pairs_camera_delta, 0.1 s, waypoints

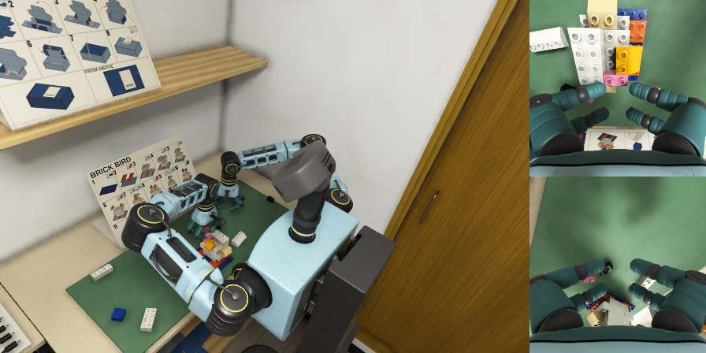R -154 128 1383, -14 80 59, 99 12 7, 27, tips 19 -22 109, 19 21 109, -19 22 109, -19 -22 109. L -216 204 1236, -13 79 60, -60 42 -68, 25, tips 19 20 109, 19 -21 109, -19 -19 108, -19 19 108. Base. Camera 1027, 14 -79 -59

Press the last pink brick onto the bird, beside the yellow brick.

R: position x=-15 y=+15 z=-9 rotation rx=+0.0 ry=+0.0 rz=+0.1 grip=-1 thumb thumb_x=+0 thumb_y=-1 thumb_z=-1 index index_x=+0 index_y=+0 index_z=+0 middle middle_x=+0 middle_y=-1 middle_z=-1 ring ring_x=+0 ring_y=+0 ring_z=+0 | L: position x=-4 y=-1 z=-12 rotation rx=-0.8 ry=+0.6 rz=+0.9 grip=+1 thumb thumb_x=+0 thumb_y=+0 thumb_z=+0 index index_x=+0 index_y=+0 index_z=+0 middle middle_x=+0 middle_y=-1 middle_z=+0 ring ring_x=+0 ring_y=+0 ring_z=+0 | base forward=+0 left=+0 turn_left=+0.0
